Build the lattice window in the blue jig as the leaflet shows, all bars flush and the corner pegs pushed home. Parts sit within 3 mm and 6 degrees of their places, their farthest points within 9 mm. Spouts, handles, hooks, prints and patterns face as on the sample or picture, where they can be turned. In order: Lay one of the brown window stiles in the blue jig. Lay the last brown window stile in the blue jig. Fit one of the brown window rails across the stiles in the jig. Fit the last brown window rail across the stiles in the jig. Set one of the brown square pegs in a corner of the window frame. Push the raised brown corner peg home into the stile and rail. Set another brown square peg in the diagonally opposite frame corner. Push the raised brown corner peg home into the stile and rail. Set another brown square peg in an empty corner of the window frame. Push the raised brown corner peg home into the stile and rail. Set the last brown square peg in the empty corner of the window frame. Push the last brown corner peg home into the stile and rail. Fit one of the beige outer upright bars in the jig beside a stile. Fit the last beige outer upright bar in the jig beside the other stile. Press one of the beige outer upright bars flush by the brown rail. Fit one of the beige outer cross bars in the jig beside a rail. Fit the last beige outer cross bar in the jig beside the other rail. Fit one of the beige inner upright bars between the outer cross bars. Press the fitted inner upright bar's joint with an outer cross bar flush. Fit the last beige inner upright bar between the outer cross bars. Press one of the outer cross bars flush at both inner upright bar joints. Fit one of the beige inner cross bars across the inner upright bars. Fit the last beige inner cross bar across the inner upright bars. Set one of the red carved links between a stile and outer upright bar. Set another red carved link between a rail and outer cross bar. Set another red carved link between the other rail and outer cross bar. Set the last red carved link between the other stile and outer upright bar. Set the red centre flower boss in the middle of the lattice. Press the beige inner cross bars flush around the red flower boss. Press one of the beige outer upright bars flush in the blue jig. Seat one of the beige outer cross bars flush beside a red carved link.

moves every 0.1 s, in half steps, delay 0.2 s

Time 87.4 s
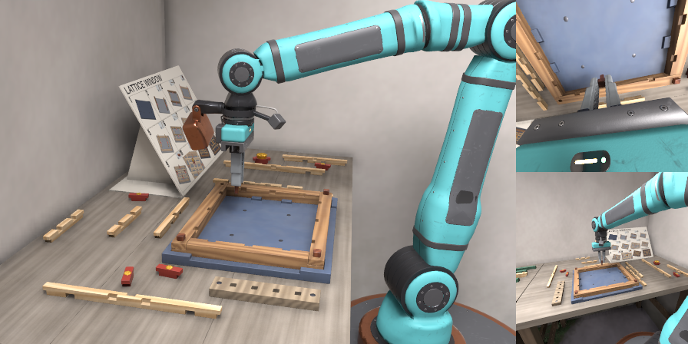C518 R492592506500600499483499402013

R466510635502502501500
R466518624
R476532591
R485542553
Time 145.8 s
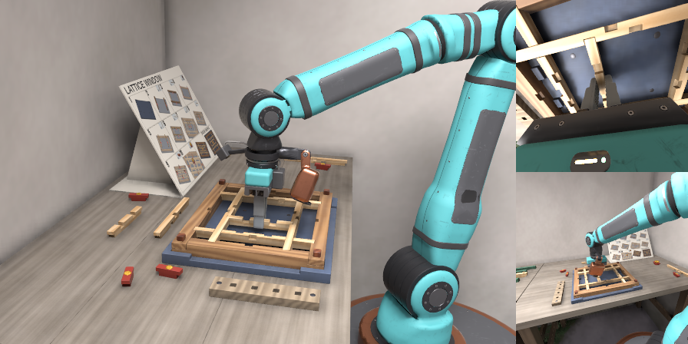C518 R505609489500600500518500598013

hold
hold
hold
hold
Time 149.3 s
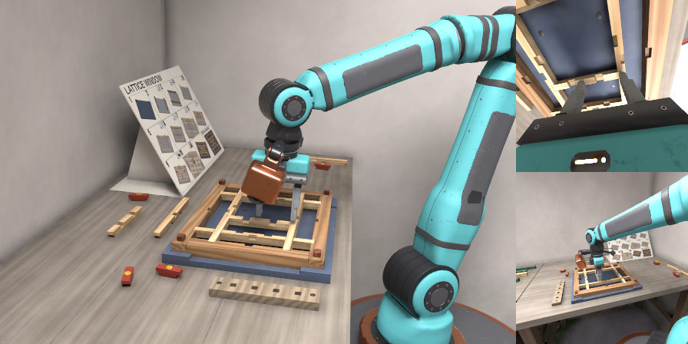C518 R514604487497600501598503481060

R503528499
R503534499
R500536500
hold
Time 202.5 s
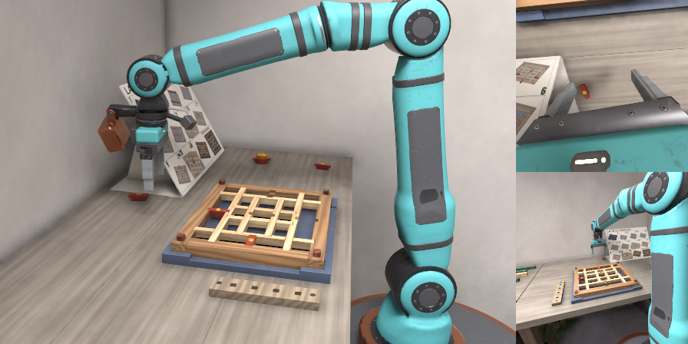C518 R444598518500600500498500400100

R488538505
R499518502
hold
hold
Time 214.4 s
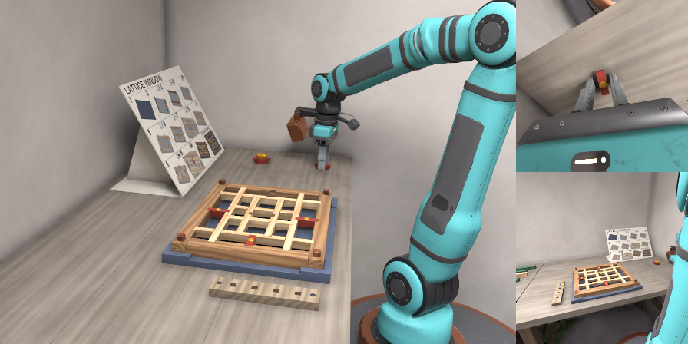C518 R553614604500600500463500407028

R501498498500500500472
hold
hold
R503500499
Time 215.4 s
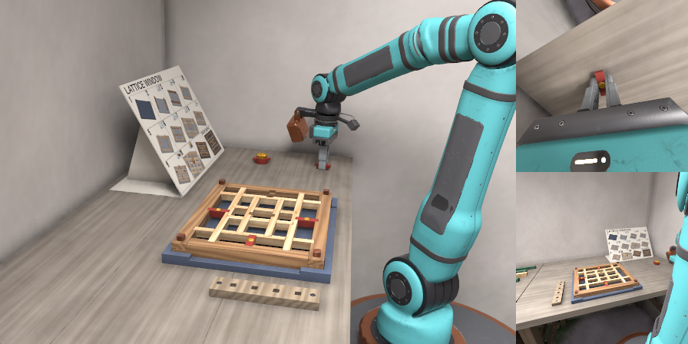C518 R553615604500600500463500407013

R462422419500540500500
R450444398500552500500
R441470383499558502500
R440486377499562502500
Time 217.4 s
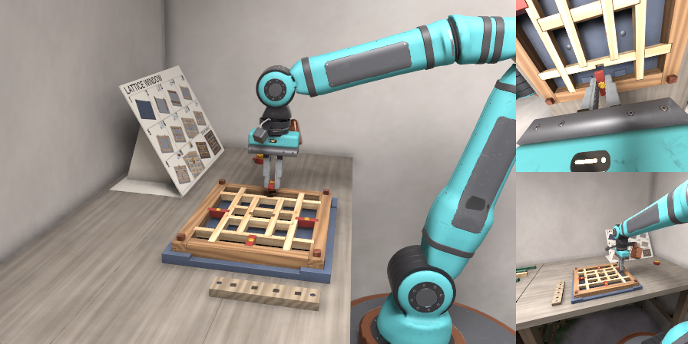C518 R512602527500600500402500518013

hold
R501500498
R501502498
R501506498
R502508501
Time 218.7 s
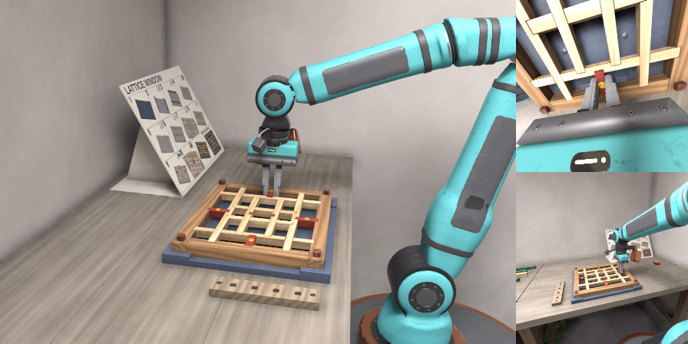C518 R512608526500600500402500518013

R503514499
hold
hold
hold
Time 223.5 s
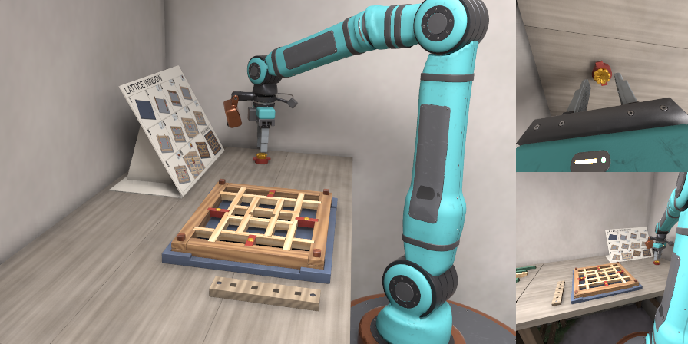C518 R508606615500600500517500401045

R501520498500500500500
R501512498
R501506498
hold
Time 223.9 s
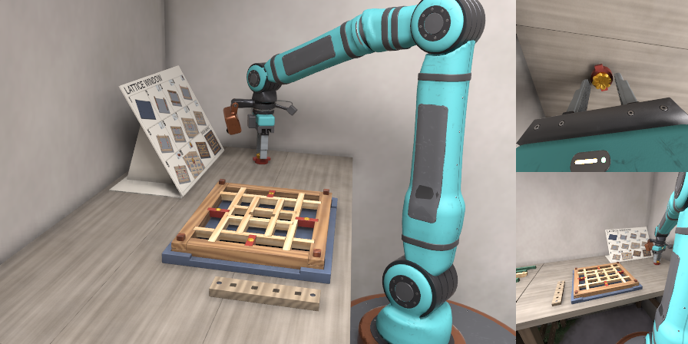C518 R508610615500600500517500401045

hold
R501498498500500500460
R501496498500500500460
R501496498500500500469
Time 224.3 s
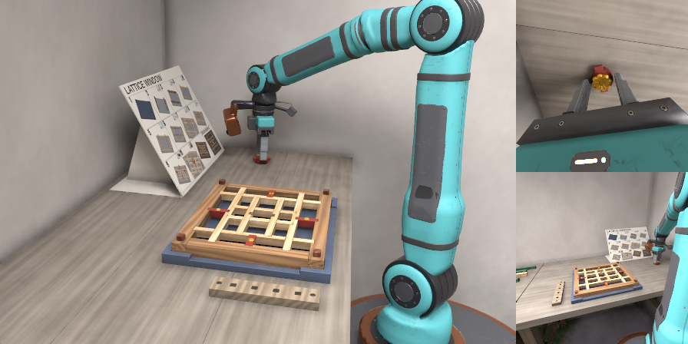C518 R508611615500600500517500401042

hold
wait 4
R504472497
R503444495
R503416475500502500500
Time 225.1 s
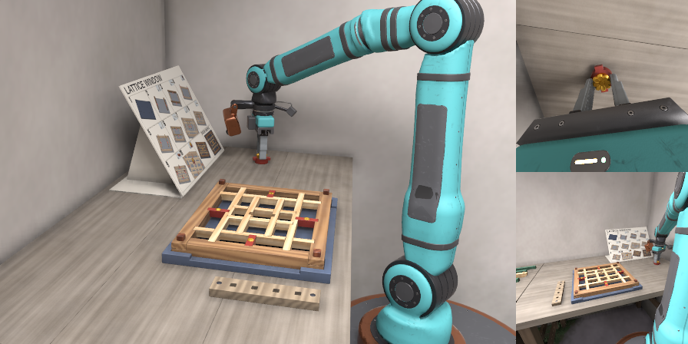C518 R507611615500600500517500401030

R500408449500504500500
R500422413500508500500
R501444387500510500500
R501468369500510500500
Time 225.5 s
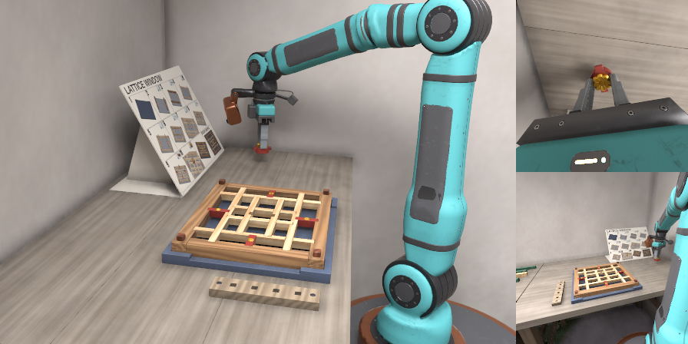C518 R508601612500600500516500401030

R501484365500510500500
R500492362499510502500
R500496362497512501500
R500498362497512501500
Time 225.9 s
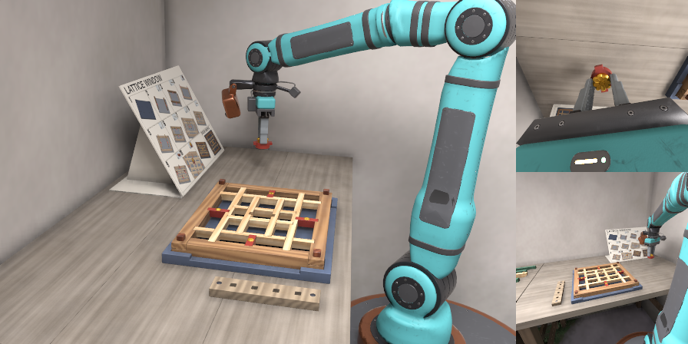C518 R507593593500600501510501401030

R502500363497512501500
R500498362499512502500
R502498363499512502500
R500498362500512500500
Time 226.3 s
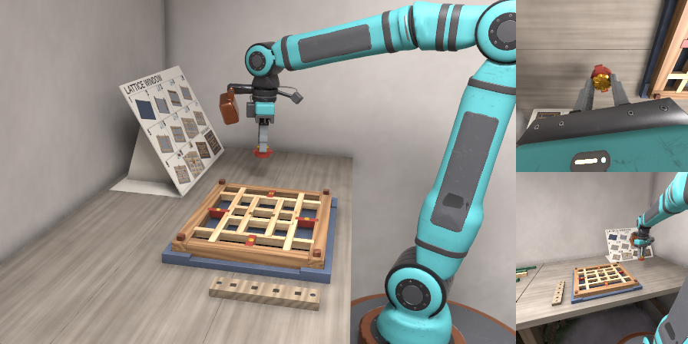C518 R507593570500600500504500400030

R500500362498510499500
R500500362498510499500
R500500362497510501500
R502500363497512501500
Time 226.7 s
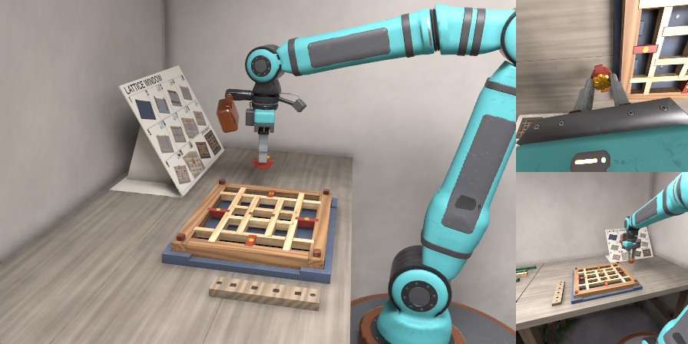C518 R507593547500600501497501400030

R500500362497512501500
R500500362497512501500
R500502362497512501500
R500508367497510501500
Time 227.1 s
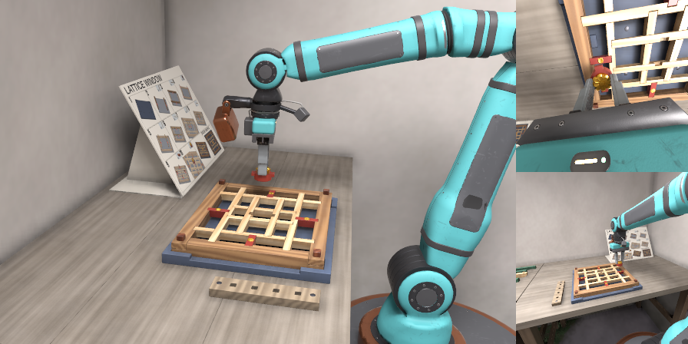C518 R507593524500600501491501400030

R500516376498510499500
R500532409
R499542446
R500536478497502501500
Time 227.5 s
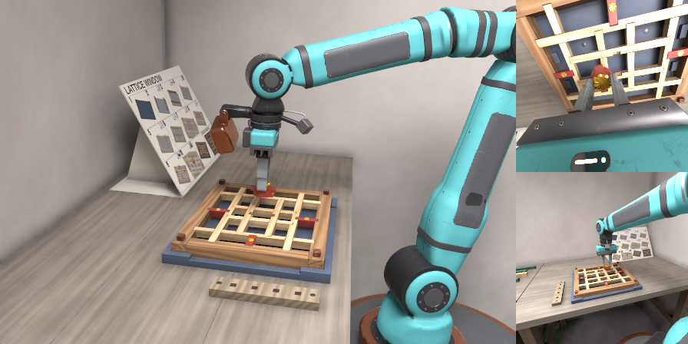C518 R506594502500600501485501401030

R501522494
hold
hold
hold
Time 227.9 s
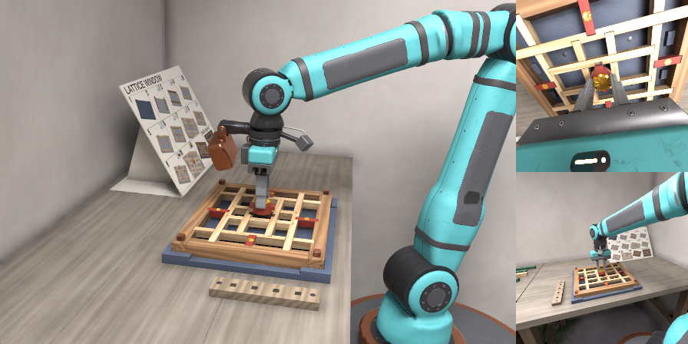C518 R506600496500600500483500401030

hold
hold
R502498501
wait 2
R502500501
R502502501
R502506501
R502510501
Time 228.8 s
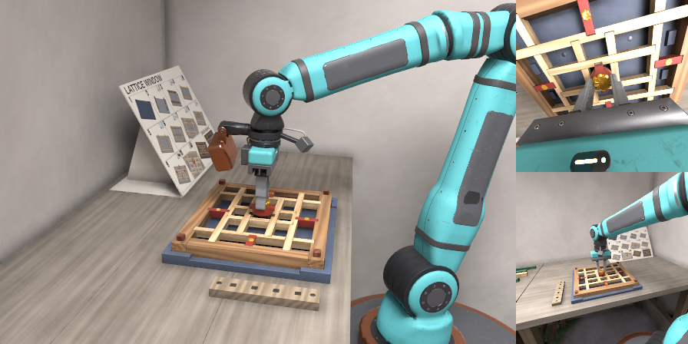C518 R506601496500600500483500402030

R502512501
R502512501
R502512501
R502514501
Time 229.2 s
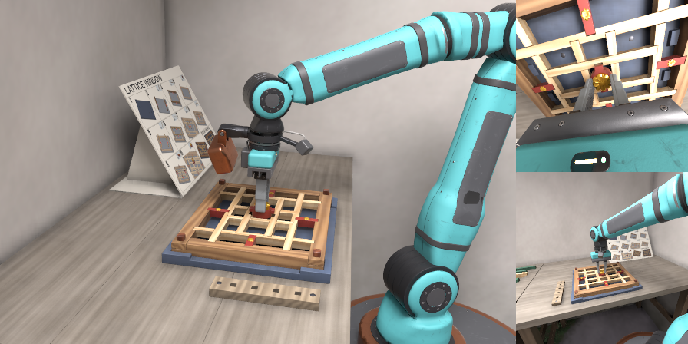C518 R506602496500600500483500402030

R502514501
R502516501
R503516499
R503516499
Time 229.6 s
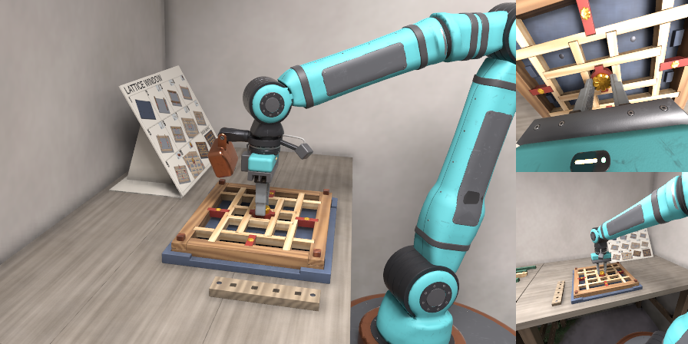C518 R506604496500600500483500402030

R501512498
hold
hold
R500504500500500500510
R502500501
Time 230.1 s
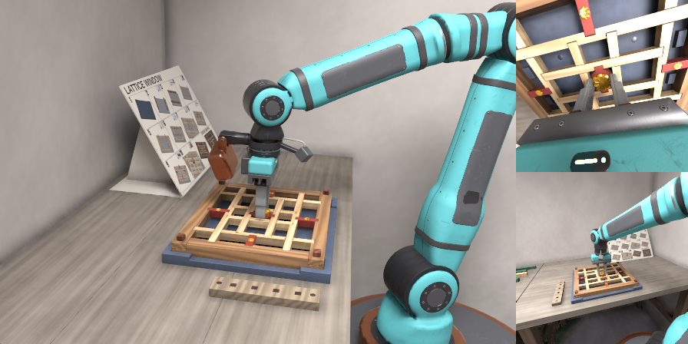C518 R506606496500600500483500402030

R502498501
hold
hold
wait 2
R501488498
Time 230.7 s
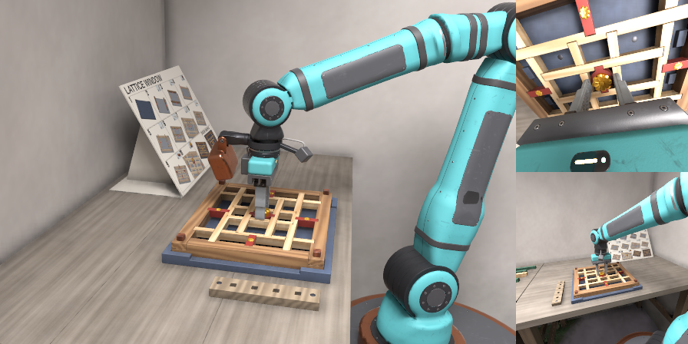C518 R506606496500600500483500402040

R501478498
R501468498
R502468501
R502474501
R502484501
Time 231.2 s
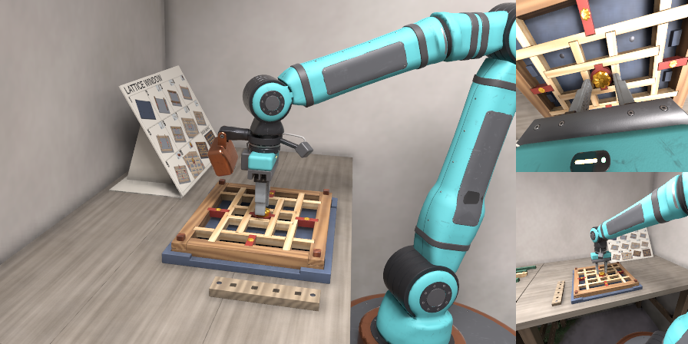C518 R506603496500600500483500402040

hold
hold
hold
R502494501500482500506
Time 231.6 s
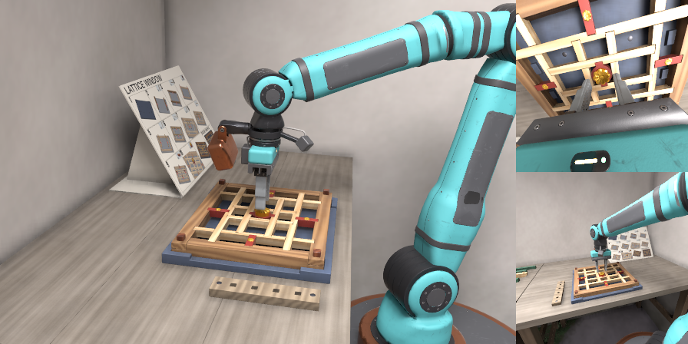C518 R506600496500600500483500402040

R500492500500462500500
R500490500500440500500
R500492500498424499500
R500496500498416499500
R499498502498412499500
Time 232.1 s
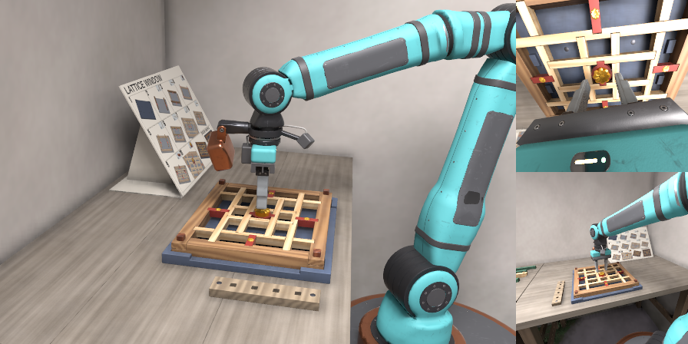C518 R506599496500600500499500400046

R499498502498410499500
R500498500498410499500
R500498500498410499500
R500500500498410499500
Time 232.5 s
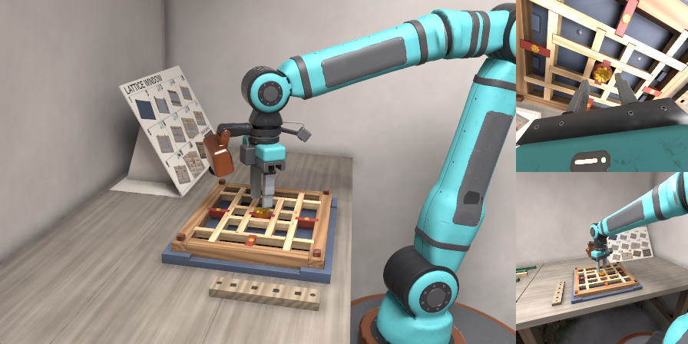C518 R506599496501600499541499409046

R499502502498412499500
R499506502500416500500
R500512500500430500500
R502516501500446500500
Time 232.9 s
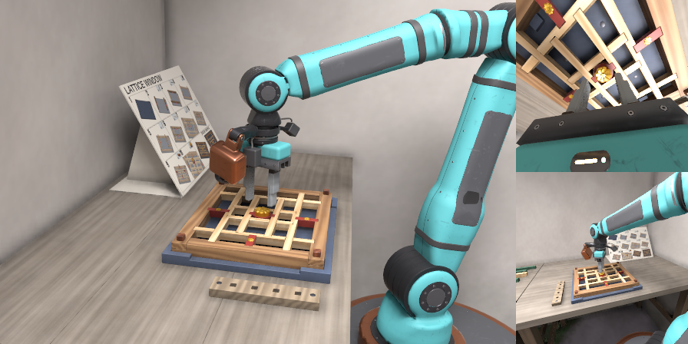C518 R505599496502600499585498447046

R502514501501468498500
hold
R500500500500496500500
hold
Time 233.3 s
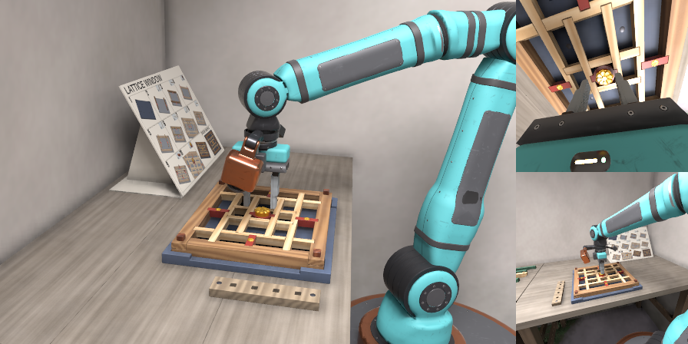C518 R505601496502600500598498478046

hold
hold
R503506499
R503514499
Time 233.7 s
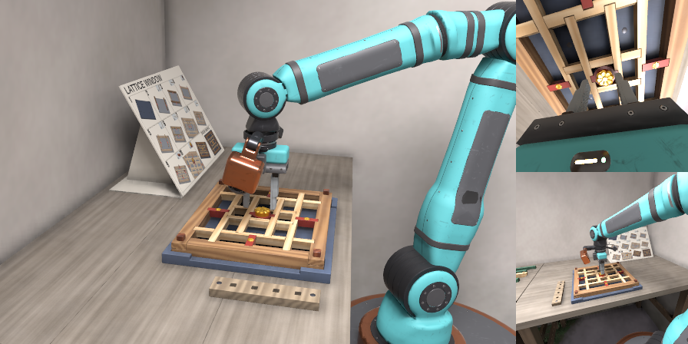C518 R505602496502600500598498482046

R503520499
R502520501
R502520501
R502522501
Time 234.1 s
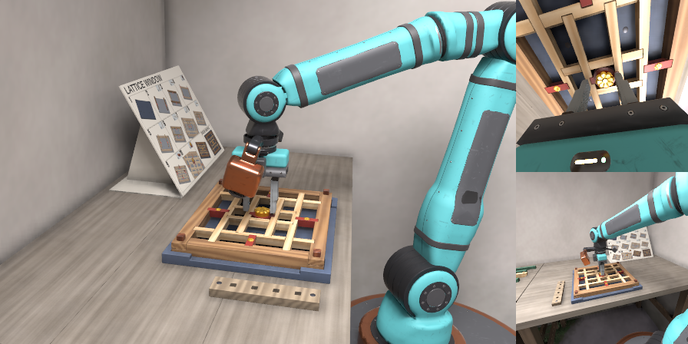C518 R505604496502600500598498482046

R502524501
R504528502
R504530500
hold
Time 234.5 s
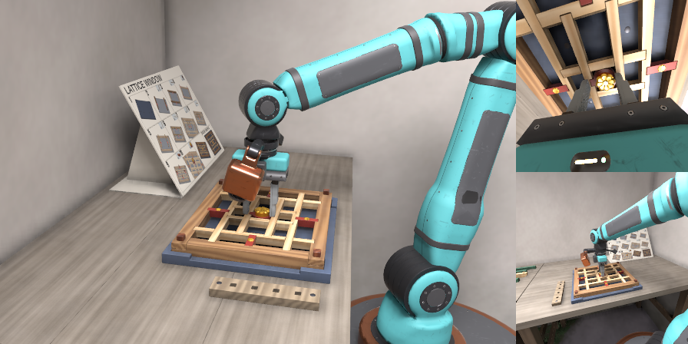C518 R505606496501600500598499482046

hold
R504512500
R502494501499500497500
R502474501500500500500
R502460501
R503458499
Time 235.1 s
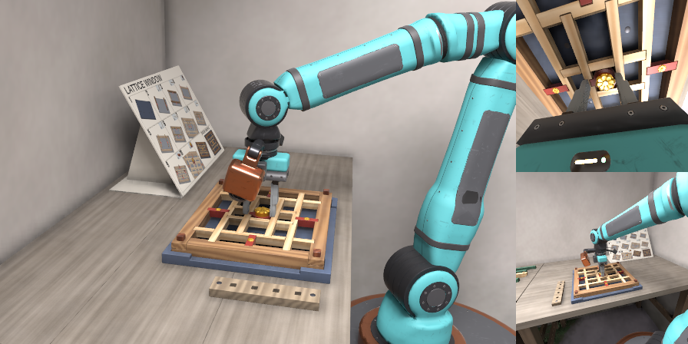C518 R505606496500600500598500482046

R503474499
R502488501
R502494501
hold
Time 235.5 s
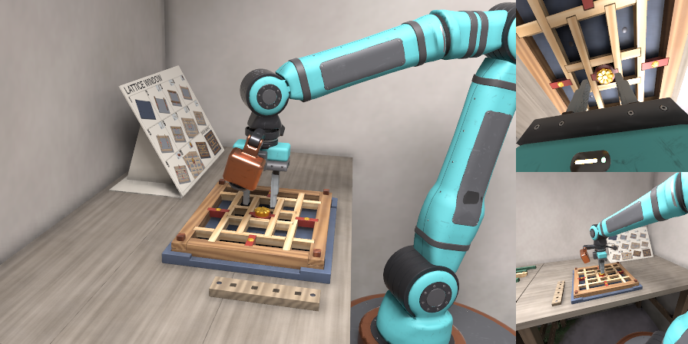C518 R505600496500600500598500482046

hold
hold
R506494505500518500540
R511490510500538500540
R518488518500562500539
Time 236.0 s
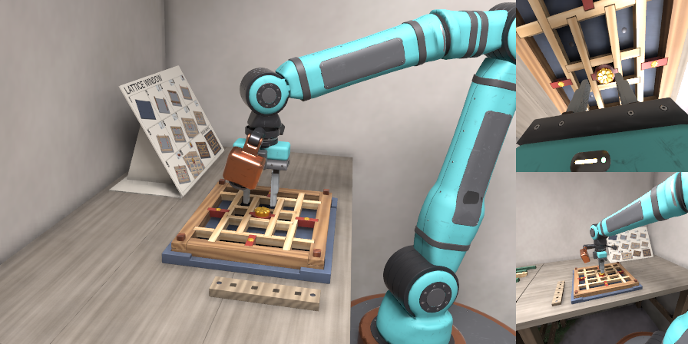C518 R505600496500600500598500482046

R522490519498576499500
R524494523499586497500
R524496523499588497500
R526498524499590497500
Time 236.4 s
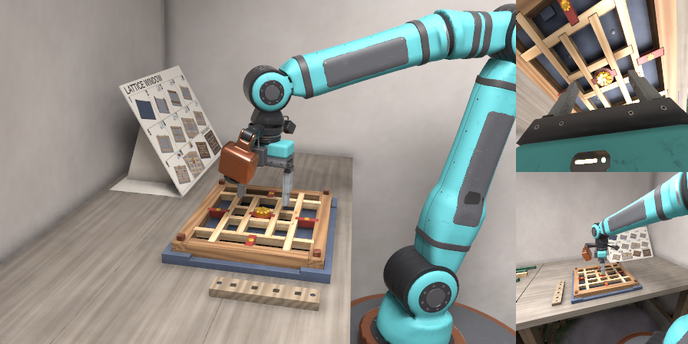C518 R507599498501600500589499455090

R524498523498590499500
R525498526498590499500
R524500525498590499500
R524502523498588499500
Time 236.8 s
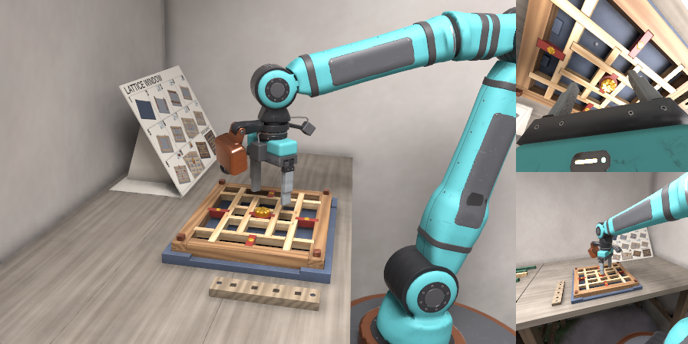C518 R511598502502600498555497416090

R523506522498584499500
R520510519499570502500
R515516514500554500500
R509514509500532500500
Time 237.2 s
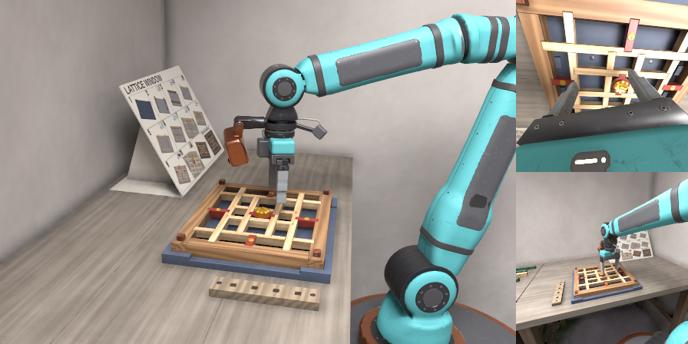C518 R515599506500600496506496400090

hold
R502502501
hold
hold
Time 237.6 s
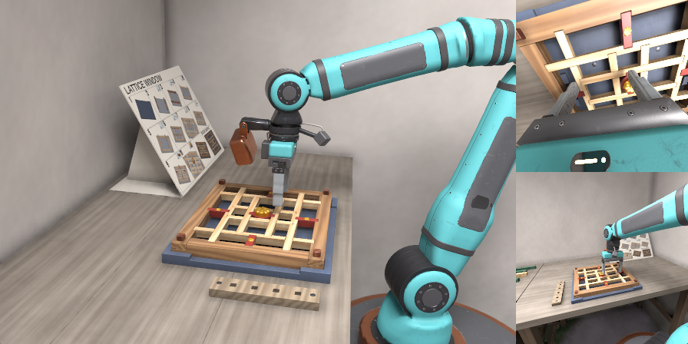C518 R516601508499600495482495402090

R503506499
R503516499
R502524501
R502526501
R502524501
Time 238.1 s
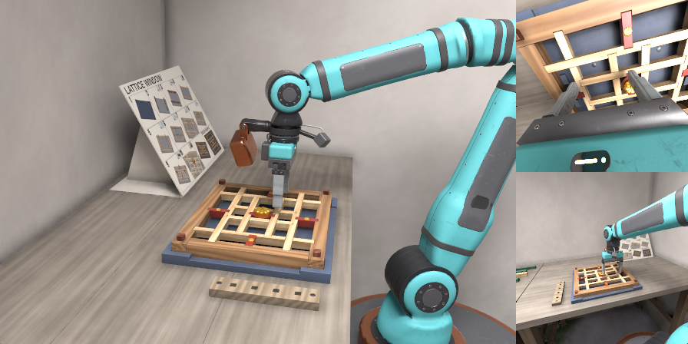C518 R517603508499600496482495402090

R503524499
R501530498
R501536498
R501538498
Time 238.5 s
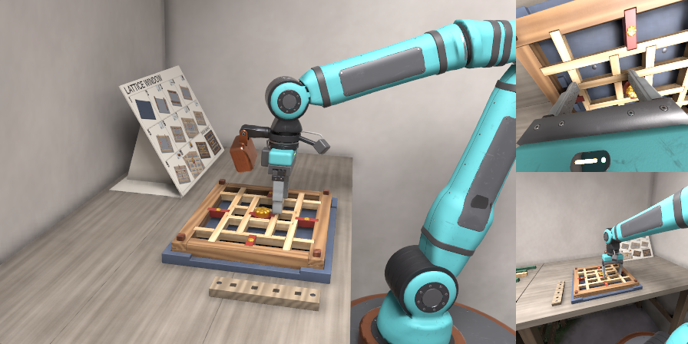C518 R517605508499600497482497402090

hold
hold
hold
R501506498
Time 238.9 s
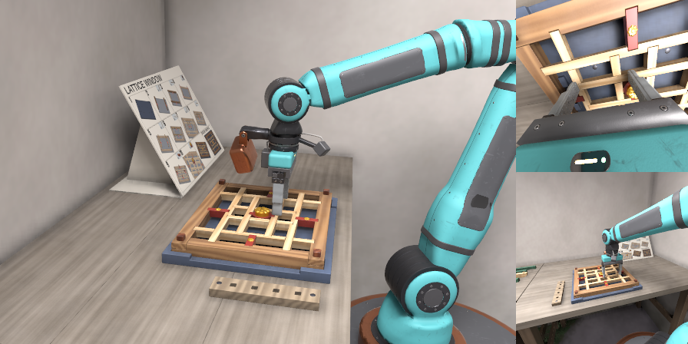C518 R517606508500600500481500402089

R497482492
R476466468493500501500
R453456441499500502500
R443466430504500500500
R449482435
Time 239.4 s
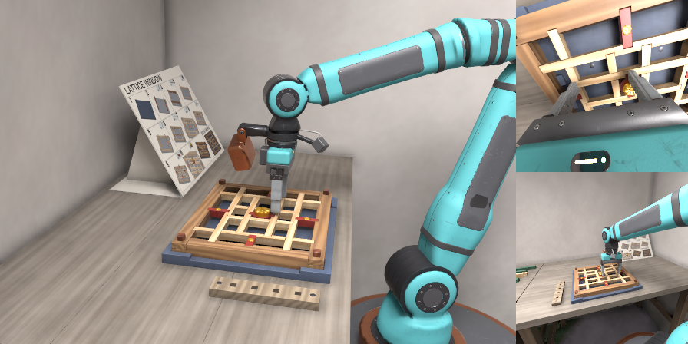C518 R516604507500600498482498402090

R469494458
R486496478500500500500
hold
hold
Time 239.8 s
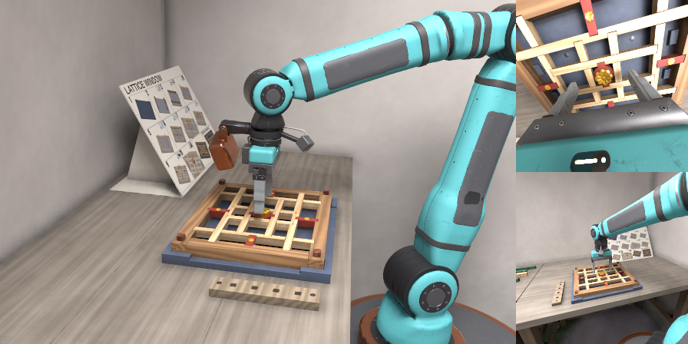C518 R506600496500600500482500402090

hold
R523500498500500500460
R547502494500500500460
R577506488500500500460
R589508486499500502460
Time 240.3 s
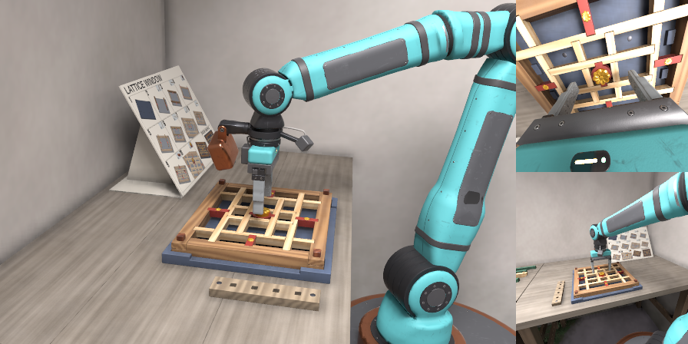C518 R507600496500600500482500402089

R580516486500500500460
R561520490500500500471
R532518493
R514510498
